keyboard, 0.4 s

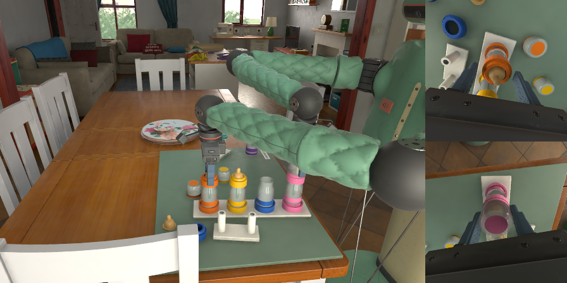R 264 453 830, 0 100 0, 25 0 -97, 51. L -4 474 820, 0 100 0, -9 0 100, 66. Base. Camera 1393, 0 40 91, 100 -1 0

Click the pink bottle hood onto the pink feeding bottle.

R> x11 L> r3 q47
